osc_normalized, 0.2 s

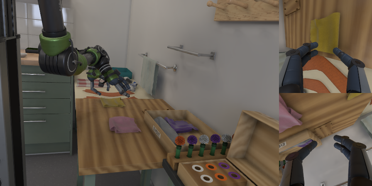R 419 153 140, 73 17 -66, 7 95 31, 43, tips 0 -31 146, 12 30 147, -12 30 147. L 324 402 64, 51 -29 -81, -85 0 -53, 39, tips 0 29 146, 12 -28 147, -12 -27 146. Camera 199 -919 455, 25 93 -28, 97 -23 10

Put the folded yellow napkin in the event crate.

[-0.076, 0.049, -0.032, 0.169, 0.002, -0.079, 0.30, 0.000, 0.000, 0.000, 0.000, 0.000, 0.000, 0.000, 0.000, 0.000, -0.005, 0.002, -0.016, 0.010, 0.023, 0.014, 0.40, 0.000, 0.000, 0.000, 0.000, 0.000, 0.000, 0.000, 0.000, 0.000]
